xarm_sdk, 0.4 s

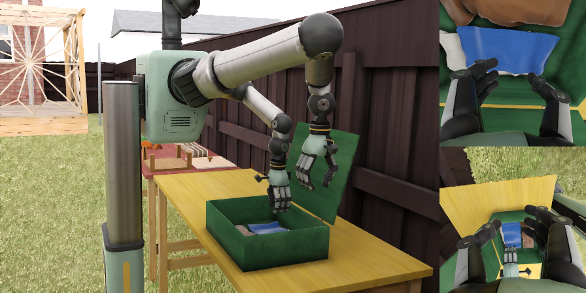R 426 -285 315, 0 0 -100, -100 2 0, 40, tips 0 -29 144, 23 29 147, 0 28 146, -23 28 146. L 466 44 135, 0 2 -100, 0 100 2, 50, tips 0 35 145, 23 -34 147, 0 -33 147, -23 -33 147. Base. Camera -236 -1306 634, 32 93 -18, 94 -33 1
right.set_servo_cartesian([425.9, -285.3, 315.0, 179.8, -0.1, -91.2])
right.set_gripper_position(269)
right.move_thumb(0.0, -29.5, 144.4)
right.move_index(23.0, 28.6, 146.8)
right.move_middle(0.0, 28.2, 146.4)
right.move_ring(-23.0, 27.6, 146.2)
left.set_servo_cartesian([465.7, 43.6, 134.6, 179.1, 0.1, 179.9])
left.set_gripper_position(336)
left.move_thumb(0.0, 34.6, 144.8)
left.move_index(23.0, -33.5, 147.0)
left.move_middle(0.0, -33.0, 146.7)
left.move_ring(-23.0, -33.2, 146.8)
base.move(0.0, 0.0, 0.0)

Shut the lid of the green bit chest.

right.set_servo_cartesian([426.1, -285.5, 315.4, 179.8, -0.1, -91.3])
right.set_gripper_position(270)
right.move_thumb(0.0, -29.7, 144.4)
right.move_index(23.0, 28.2, 146.7)
right.move_middle(0.0, 28.4, 146.5)
right.move_ring(-23.0, 28.2, 146.0)
left.set_servo_cartesian([466.3, 52.9, 139.9, 179.0, -0.1, 179.9])
left.set_gripper_position(338)
left.move_thumb(0.0, 35.2, 144.7)
left.move_index(23.0, -33.3, 146.6)
left.move_middle(0.0, -33.3, 146.9)
left.move_ring(-23.0, -32.7, 146.8)
base.move(0.1, 0.0, 0.0)
